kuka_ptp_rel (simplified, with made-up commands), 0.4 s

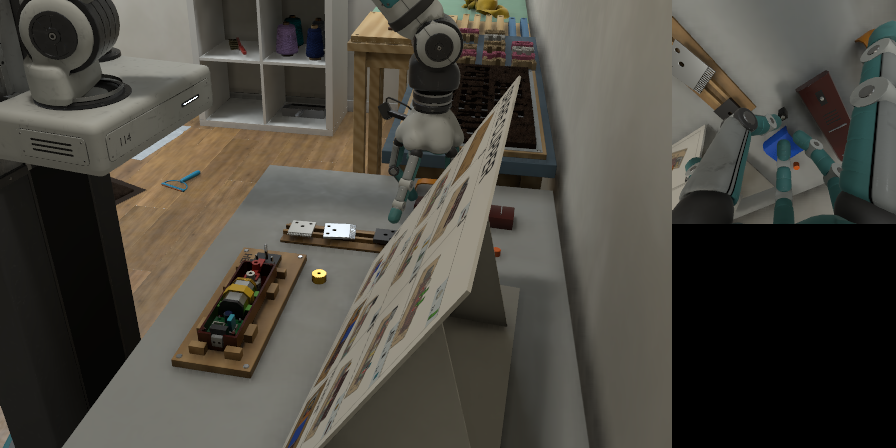R joints -18 37 102 0 42 10, 574 168 867, 0 0 -100, 99 13 0, 23, tips 0 -19 146, 113 -37 129, 11 16 147, -11 15 146, -110 -36 131. Torso joints 670. Base. Camera 770 -790 1364, -30 81 -50, 94 34 0

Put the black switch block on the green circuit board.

PTP_REL {A1 -0.12, A2 0.55, A3 -0.17, A4 -0.34, A5 -0.28, A6 1.63}
